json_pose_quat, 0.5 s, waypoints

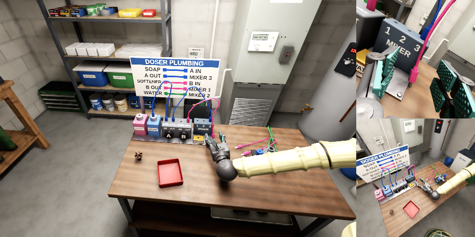R 732 -312 82, 98 -13 -18, -9 -98 20, 60. Camera 134 -16 731, 76 -13 -63, -17 -98 0
{"arm": {"position": [0.732, -0.312, 0.082], "rotation": [0.107, 0.768, 0.031, 0.631], "gripper": 0.060}}

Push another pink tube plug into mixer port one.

{"arm": {"position": [0.742, -0.323, 0.063], "rotation": [0.110, 0.777, 0.045, 0.618], "gripper": 0.061}}
